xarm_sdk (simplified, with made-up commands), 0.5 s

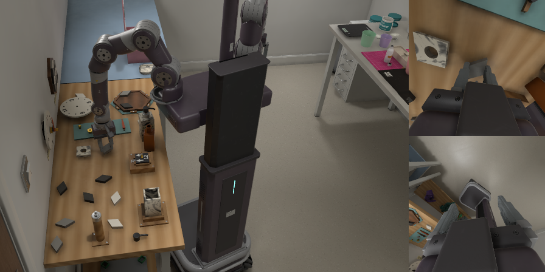R 245 -364 277, 0 0 -100, -68 -73 0, 94. L 212 415 30, -1 -1 -100, -16 -99 1, 35. Base. Camera -1233 800 1336, 65 -40 -64, -49 -87 5
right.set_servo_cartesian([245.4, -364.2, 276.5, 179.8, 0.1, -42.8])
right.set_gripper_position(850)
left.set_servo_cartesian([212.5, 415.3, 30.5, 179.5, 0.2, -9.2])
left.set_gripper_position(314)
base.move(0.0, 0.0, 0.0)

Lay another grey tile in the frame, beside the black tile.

right.set_servo_cartesian([245.0, -364.7, 276.4, 179.9, 0.1, -42.8])
left.set_servo_cartesian([268.1, 354.6, 80.5, 179.9, 0.3, -18.6])
left.set_gripper_position(242)
